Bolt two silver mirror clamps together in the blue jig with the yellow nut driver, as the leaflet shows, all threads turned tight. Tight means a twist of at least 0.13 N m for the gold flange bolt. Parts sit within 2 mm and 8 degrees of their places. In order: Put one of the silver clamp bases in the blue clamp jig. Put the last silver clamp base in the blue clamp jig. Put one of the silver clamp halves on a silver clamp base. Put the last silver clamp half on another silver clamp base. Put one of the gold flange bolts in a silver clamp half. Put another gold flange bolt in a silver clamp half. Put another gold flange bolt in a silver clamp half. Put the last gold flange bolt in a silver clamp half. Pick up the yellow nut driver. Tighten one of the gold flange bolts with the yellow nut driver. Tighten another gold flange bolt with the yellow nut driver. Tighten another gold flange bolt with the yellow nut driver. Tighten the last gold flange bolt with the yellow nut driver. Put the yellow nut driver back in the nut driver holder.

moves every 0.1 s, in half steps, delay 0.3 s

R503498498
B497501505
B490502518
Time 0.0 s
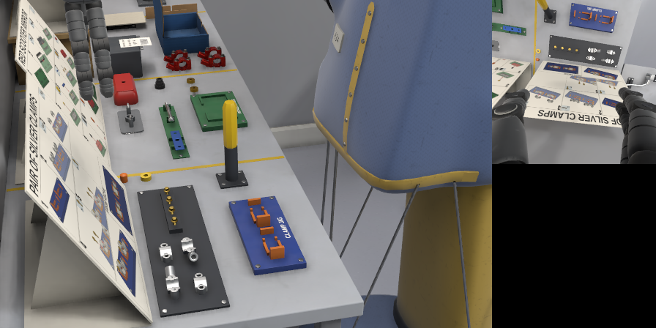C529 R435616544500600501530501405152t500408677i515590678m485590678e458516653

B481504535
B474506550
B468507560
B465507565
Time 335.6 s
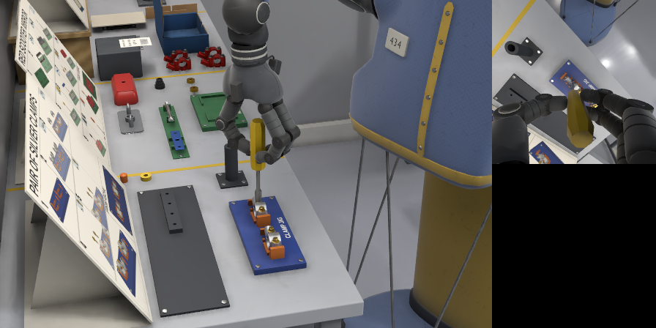C529 R501666560505600496575494435017t500479658i515518660m485519660e445541653

R504502499503576500500
R504502499500540500500
hold
hold
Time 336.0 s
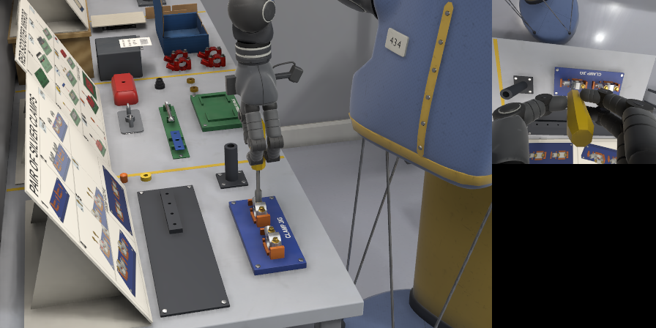C529 R501666561501600494517494402017t500479658i515518660m485520660e444542652

hold
R504502499503540500500e501500492
R504502499503578500500
R504502499500572500500e499506488
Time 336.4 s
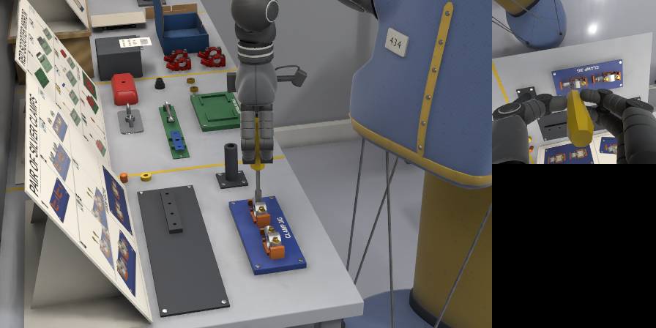C529 R501666561500600493500493400017t500479658i515518660m485520660e444543652

R503502500500538500500
hold
hold
R502502499502494499500t500516492m500485493
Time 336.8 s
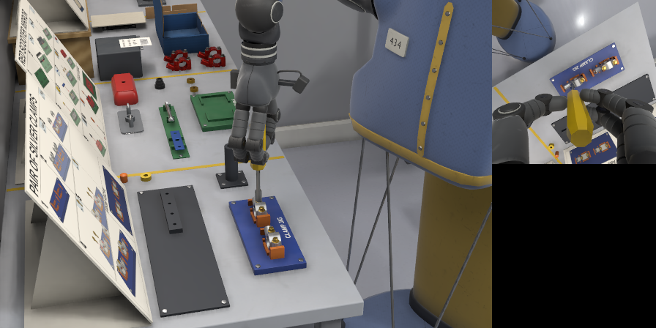C529 R501666561498600494463493408017t500479658i515518660m485520660e445542650

R502502499502488499500t500511495i500489494m500490496
R503502500500490500500t500504498i500496498m500496499
Rt500499500i500501500m500501500
Rt500498500i500502500m500502500
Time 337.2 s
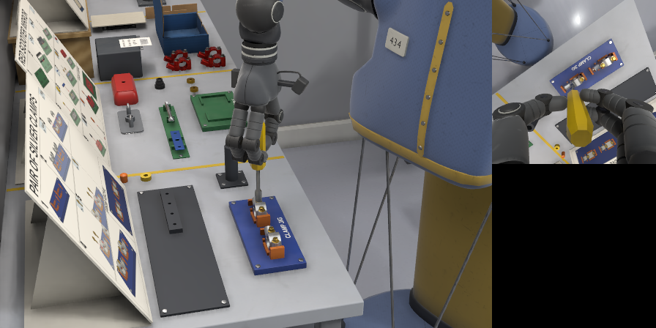C529 R501666561498600494460493408017t500479658i515518660m485520660e445542650

Rt500497500i500503500m500503500
hold
Rt500498500i500502500m500502500
Rt500499500m500501500
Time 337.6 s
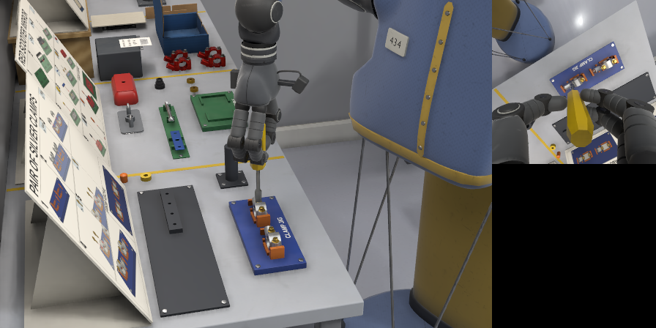C529 R501667561498600494465493407020t500478658i515519660m485521660e445543650

Ri500501500
R500496500500502500500i500501500
Rt500505501i500496500m500496500
R502498499501502502500t500502500i500499500m500499499
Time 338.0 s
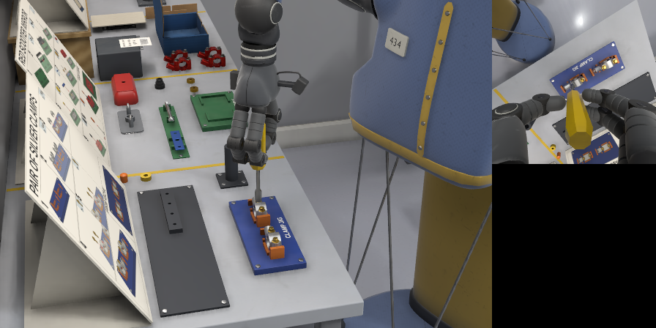C529 R501667561498600494464494407024t500475658i515522660m485523660e445543650

Rt500503499i500498499m500498499
Rt500503499i500498499m500498499
R503498500t500503499
R501498502500494500500t500503499i500497499m500497499
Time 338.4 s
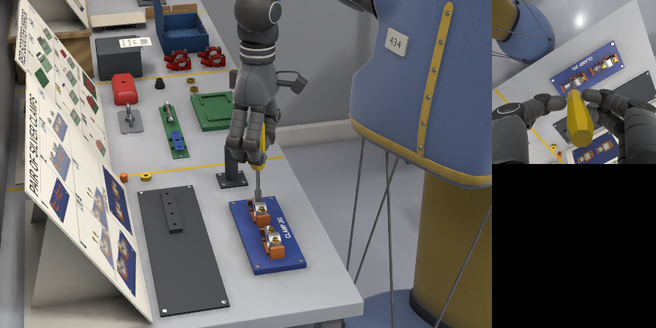C529 R501667561498600494463494407021t500478658i515521660m485521660e445543650

R503496500500488500500t500503499
R503494500500490500500
R503490498
R503484498e503492510
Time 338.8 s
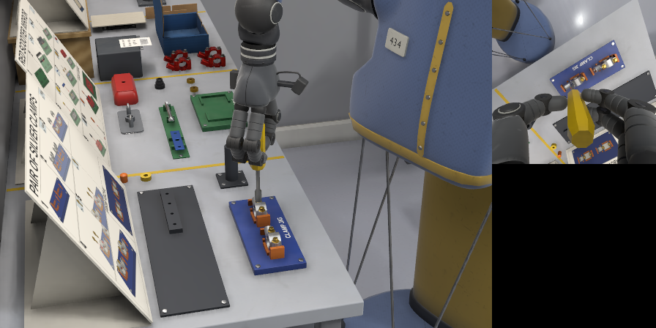C529 R501667561498600494466494406019t500479658i515520659m485520659e445543650

R503480500500494500500e505490514
R501476502500462500500e502490523
R501472502500428500500e502492526
R499466506500412500500i500496499e502488533
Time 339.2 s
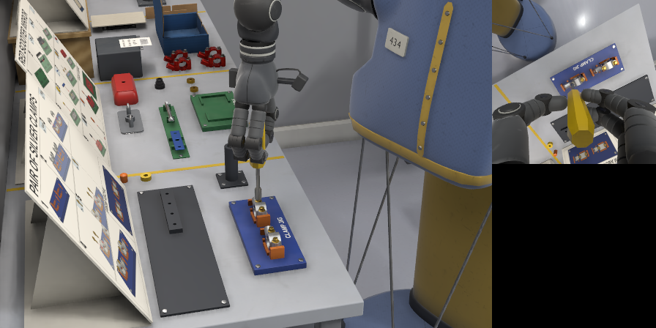C529 R501665561498600494469494405019t500479658i515520659m485520659e445542651

R497458510500410500500t500504498m500497499e504484539
R496454515498410501500e506482545
R493462525498408501500e505484548
R491470531500408500500m500497499e505486548
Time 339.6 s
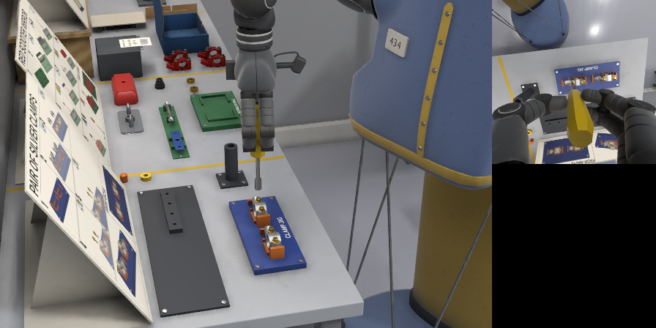C529 R500660561501600494513494401019t500479658i515520659m485520659e447539656

R489480535502408499500e503492545
R488490538500410500500e502496540
R488498541500410500500e501498539
R486498545500408500500e502496540
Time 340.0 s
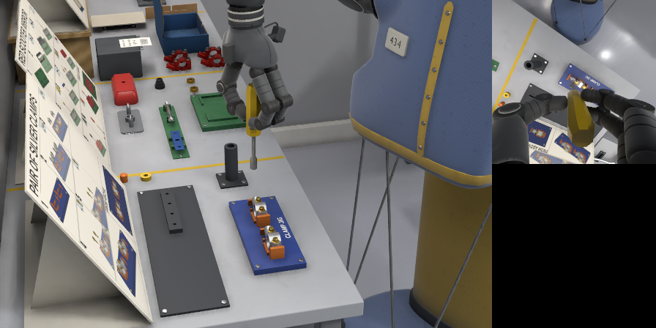C529 R498652567504600495572494431018t500479658i515520660m485520659e448534666

R487498547500408500500e504496539
R487496547500410503500e505496538
R487496547500410503500e506494535
R487498544501408502500e505494531
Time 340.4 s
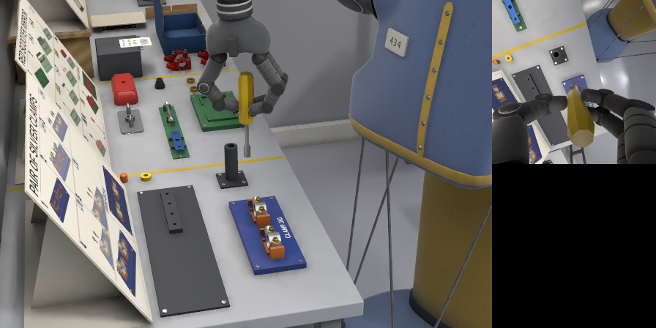C529 R494651577507600500600493501018t500479658i515520660m485520659e449533677

R489498543500408500500e509492530
R491498539500408500500e509492530
R490496534500408503500e508492524
R492498530500406503500e508494521
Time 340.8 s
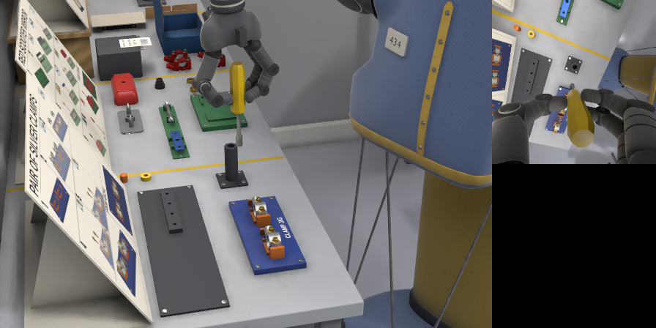C529 R491651586505600503582494556018t500479658i515520660m485520659e450532682

R496498522500404500500e511492515
R501498514500402500500e509492509
R500496507500400503500e508492504
R502498503500400503500
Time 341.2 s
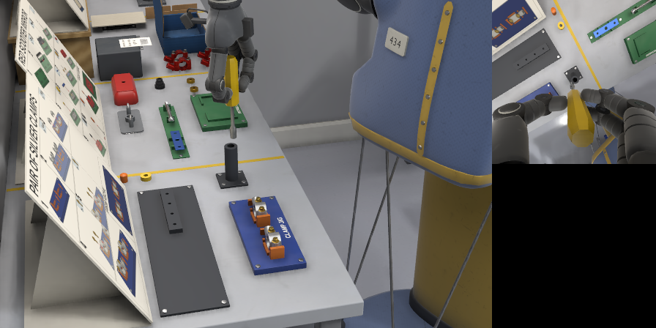C529 R488651594501600506518494598018t500479658i515520660m485520659e453529689

R506500501500424500500e502498503
R504502499500464500500
R502502499
R502502499
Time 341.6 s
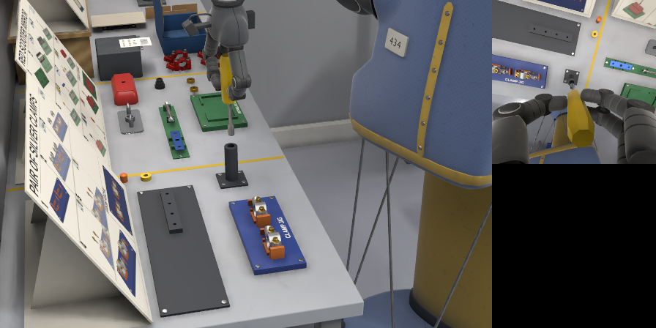C529 R488651596497600505449494586018t500479658i515520660m485520659e455527689

R503500500
R503498500500500500500
R504498499
hold
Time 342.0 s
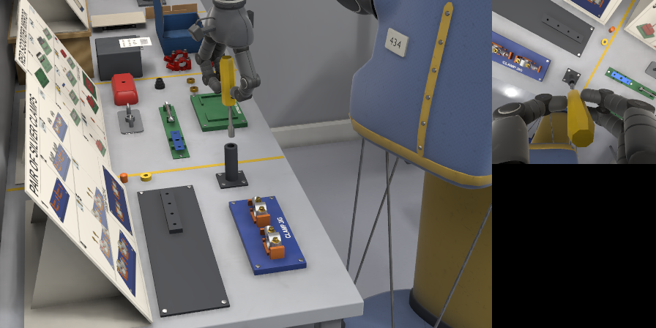C529 R488652596496600505441494581018t500479658i515520660m485520659e454527688

hold
hold
R503500500
R502502499500500503500
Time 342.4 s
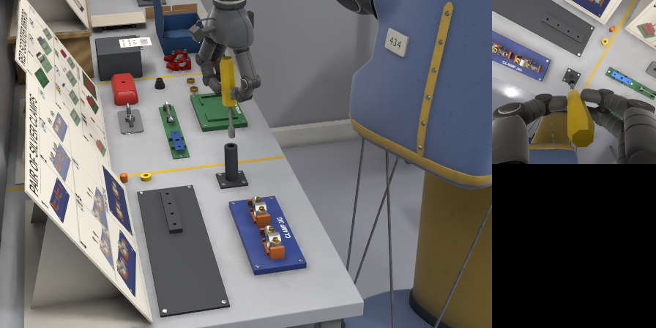C529 R488652596496600505441494581018t500479658i515520660m485520659e454527688

R503506498
R503508498501500504500
R503508498
R503504498
hold
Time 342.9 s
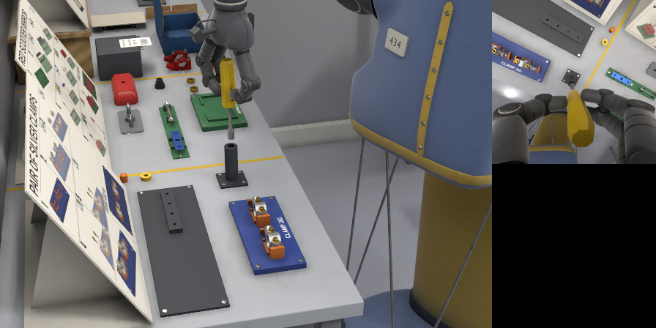C529 R488654596495600505441493581018t500479658i515520660m485520659e454528686

hold
hold
hold
hold
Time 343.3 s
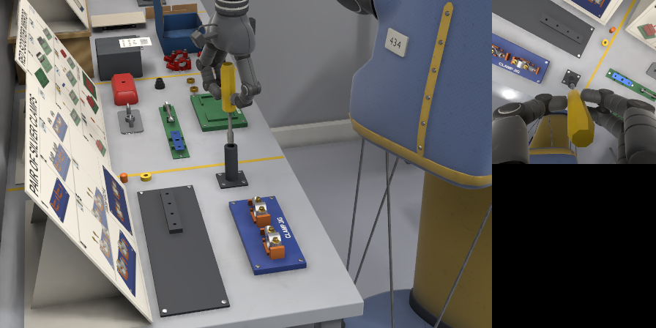C529 R488655595494600505441492581018t500479658i515520660m485520659e454528685

R503500500
R503504500
R503506500
R502506499
R503506498
R504508499
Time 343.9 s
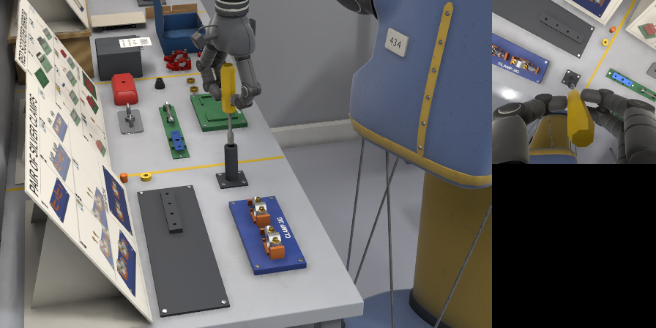C529 R488656595494600505441492581018t500479658i515520660m485520659e453528685

R503506500
R503502500
hold
hold
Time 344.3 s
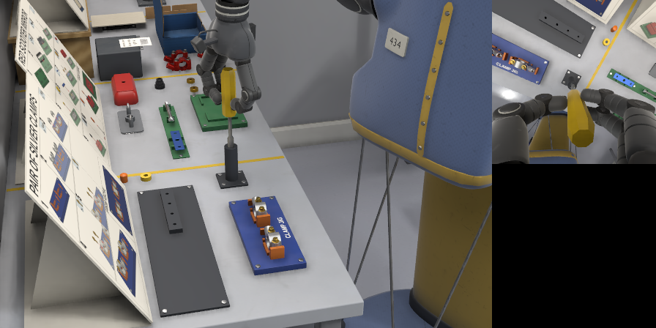C529 R488658595494600505441492581018t500479658i515520660m485520659e452529684

hold
R502506499
R502518499
R503534500e485516483
R503544500e482520478
R504552499e477528475
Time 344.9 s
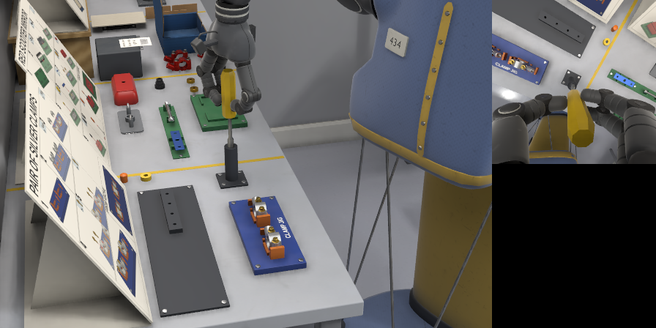C529 R488660595494600505441492581018t500479658i515520660m485520659e451531683

R503550500
R503536500
R503522500t500503499
R503510500t500501500i500499500m500499500
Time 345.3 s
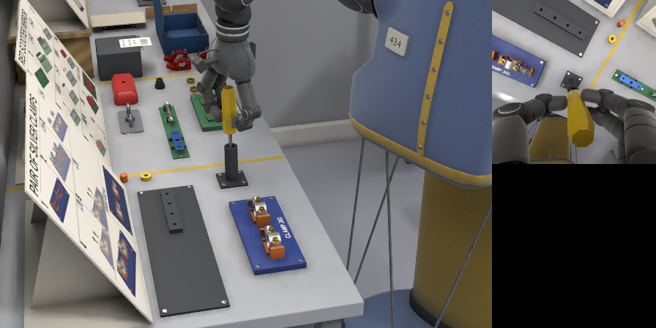C529 R488668595494600505441492581018t500479658i515520660m485520659e448533678

Rt500499500i500501500m500501500
Rt500498500i500502500m500502500
Rt500496500i500504500m500504500
Rt500495500i500505500m500505500
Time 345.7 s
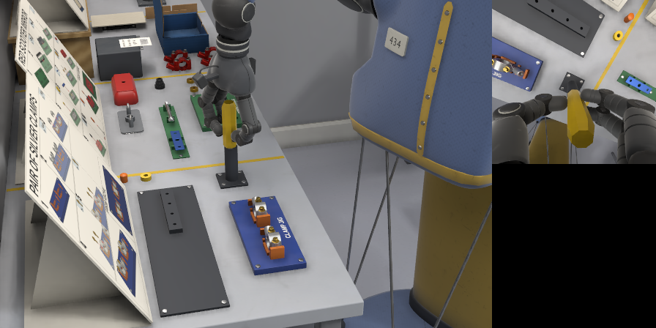C529 R488674595494600505441492581019t500479658i515520660m485520659e446537675

Rt500493500i500507500m500507500
hold
hold
hold
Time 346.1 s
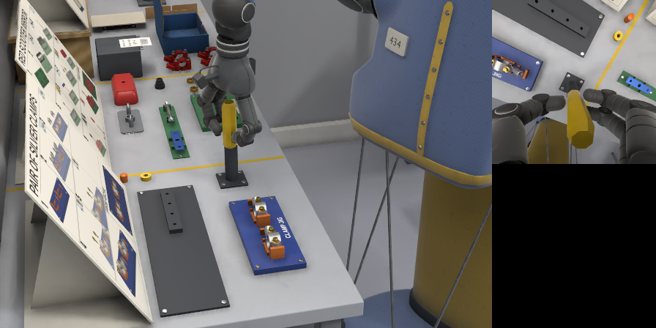C529 R487675595494600505441492581029t500473658i515525660m485525659e446537675

hold
hold
R504482499t500497500i500503500m500504500
R504462499t500492505i500509506m500510506
R503434500t500491506e527468537
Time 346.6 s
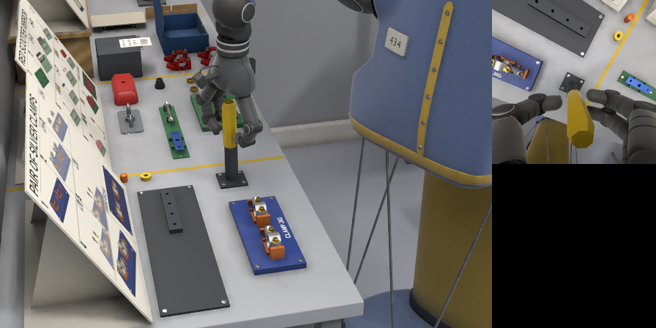C529 R488675595494600505441492581036t500470658i515529660m485528660e446537675

R503410500e537458547
R503394498i500503501e541456554
R503390498e542458551
R503392498e543460546
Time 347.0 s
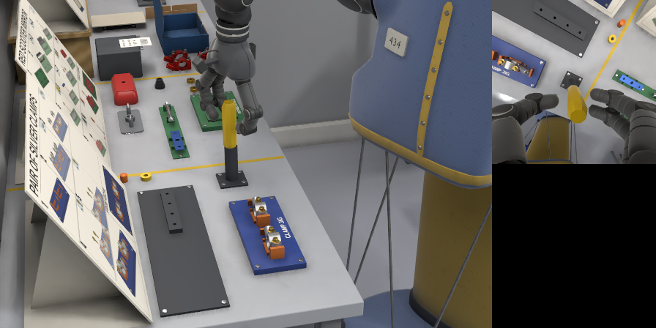C529 R488662596494600505441493581053t500462663i515537666m485538665e451530682

R502400499e541464539
R502424499
R502452499
R503478498
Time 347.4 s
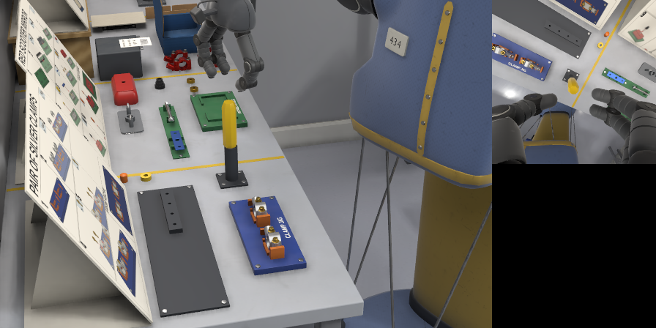C529 R488642595494600504441493581055t500461664i515538666m485538665e458523690

R503492498
hold
hold
hold
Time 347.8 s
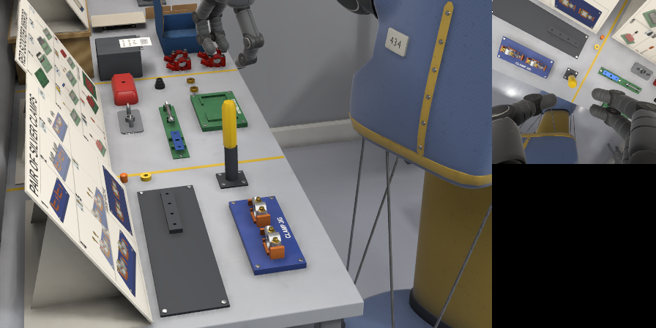C529 R488633595494600505442492581055t500461664i515538666m485538665e463519694

hold
hold
hold
hold
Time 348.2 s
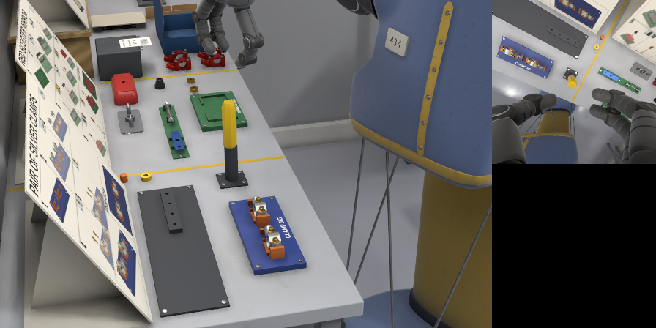C529 R488633595494600505442492581055t500461664i515538666m485538665e463519694

hold
hold
hold
hold
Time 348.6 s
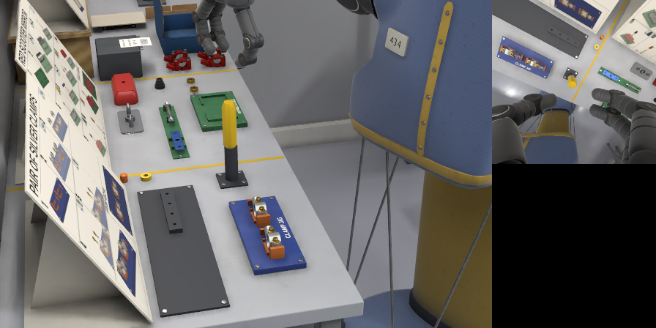C529 R488633595494600505442492581055t500461664i515538666m485538665e463519694

done
